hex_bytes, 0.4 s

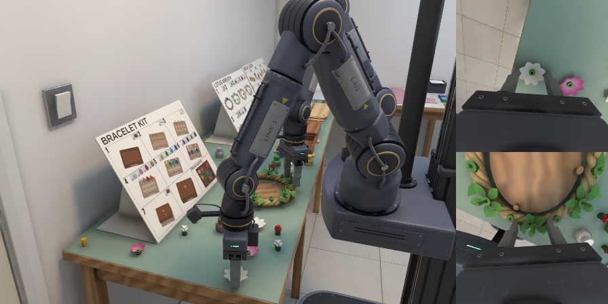R 201 506 1059, 0 100 0, -29 0 96, 58. L 15 528 640, 0 100 0, 8 0 100, 51. Base. Camera 549, 0 36 93, 100 1 0

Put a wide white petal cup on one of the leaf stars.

8028037B18008008007988037F97A78008008008F6800800800
